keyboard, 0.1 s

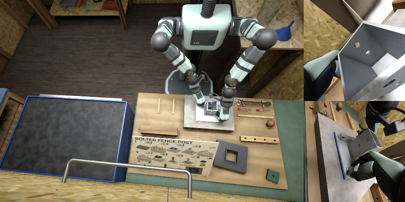R 208 1044 416, 0 100 0, 50 0 -87, 4, tips 14 29 104, 13 53 105, 5 37 58, -9 34 51. L 316 1044 308, 0 100 0, 6 0 100, 5, tips 11 -27 104, 13 -53 104, 5 -36 59, -8 -34 53. Base. Camera 1136, -8 92 39, 100 9 0

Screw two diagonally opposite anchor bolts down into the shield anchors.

R> a1 e10 x4 thumb 1 1 -1 index 1 -2 -1 middle 0 0 -1 L> d2 e10 x5 thumb 0 -1 0
